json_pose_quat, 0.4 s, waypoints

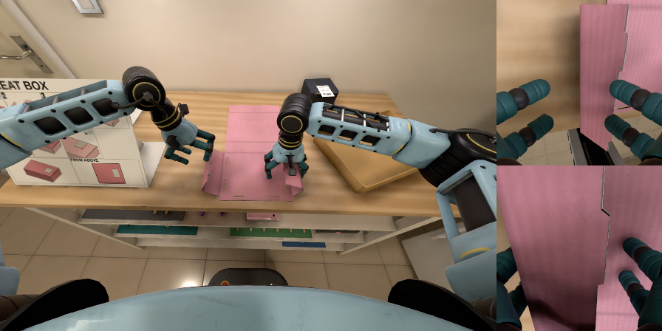R 435 -115 20, 0 -6 -100, 2 100 -6, 81, tips 19 -49 131, 19 48 131, -19 49 131, -19 -49 131. L 441 146 83, 0 -25 -97, -2 -97 25, 48, tips 19 32 116, 19 -32 116, -19 -32 115, -19 32 116. Base. Head 0 54. Camera 126 0 483, 58 0 -81, 0 -100 0
{"right": {"position": [0.435, -0.115, 0.020], "rotation": [0.000, -0.011, -0.999, 0.032], "gripper": 0.081, "thumb": [0.019, -0.049, 0.131], "index": [0.019, 0.048, 0.131], "middle": [-0.019, 0.049, 0.131], "ring": [-0.019, -0.049, 0.131]}, "left": {"position": [0.441, 0.146, 0.083], "rotation": [0.128, 0.992, -0.011, 0.001], "gripper": 0.048, "thumb": [0.019, 0.032, 0.116], "index": [0.019, -0.032, 0.116], "middle": [-0.019, -0.032, 0.115], "ring": [-0.019, 0.032, 0.116]}, "base": [0.000, 0.000, 0.000], "head": [0.001, 0.950]}

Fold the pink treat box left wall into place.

{"right": {"position": [0.436, -0.115, 0.016], "rotation": [0.000, -0.011, -0.999, 0.035], "gripper": 0.082, "index": [0.019, 0.050, 0.130]}, "left": {"position": [0.441, 0.172, 0.043], "rotation": [0.096, 0.995, -0.011, -0.001]}}
